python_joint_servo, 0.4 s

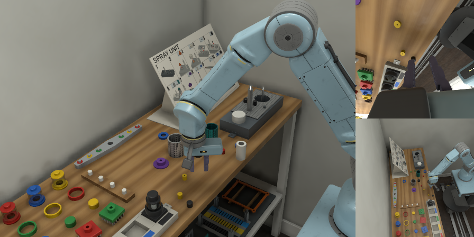R joints -22 30 -5 114 -7 42 55, 497 136 98, 1 -1 -100, -78 -62 0, 28. Torso joints 482. Base. Camera -19 835 807, 53 -66 -53, -79 -61 -4
arm.servo_j([-0.377, 0.515, -0.094, 1.990, -0.131, 0.738, 0.959])
arm.gripper.move(0.028)
torso.move(0.482)
base.move(0.000, 0.000, 0.000)

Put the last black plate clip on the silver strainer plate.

arm.servo_j([-0.494, 0.610, -0.085, 1.989, -0.078, 0.622, 1.097])
